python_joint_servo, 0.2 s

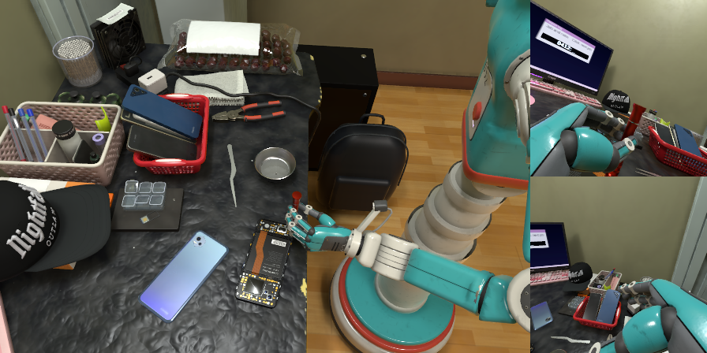R joints 84 44 -37 90 -89 71 -128, 422 -94 344, -5 79 -61, 99 10 5, 63, tips 10 -8 81, 14 69 82, 3 70 83, -8 70 80, -19 69 68. L joints -21 57 -16 109 83 41 38, 332 238 93, 79 -60 -8, -60 -75 -28, 6, tips 13 -26 81, 13 -43 84, 2 -41 84, -8 -38 80, -14 -26 40. Torso joints 298. Camera 300 585 632, 15 -59 -80, -96 -27 2
right.servo_j([1.466, 0.771, -0.653, 1.575, -1.552, 1.247, -2.238])
right.gripper.move(0.063)
right.move_thumb(0.010, -0.008, 0.081)
right.move_index(0.014, 0.069, 0.082)
right.move_middle(0.003, 0.070, 0.083)
right.move_ring(-0.008, 0.070, 0.080)
right.move_little(-0.019, 0.069, 0.068)
left.servo_j([-0.359, 0.997, -0.275, 1.902, 1.445, 0.720, 0.670])
left.gripper.move(0.006)
left.move_thumb(0.013, -0.026, 0.081)
left.move_index(0.013, -0.043, 0.084)
left.move_middle(0.002, -0.041, 0.084)
left.move_ring(-0.008, -0.038, 0.080)
left.move_little(-0.014, -0.026, 0.040)
torso.move(0.298)

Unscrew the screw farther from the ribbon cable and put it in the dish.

left.servo_j([-0.368, 0.843, -0.232, 1.974, 1.612, 0.741, 0.369])
left.gripper.move(0.000)
left.move_thumb(0.011, -0.039, 0.075)
left.move_index(0.013, -0.032, 0.081)
left.move_middle(0.003, -0.035, 0.081)
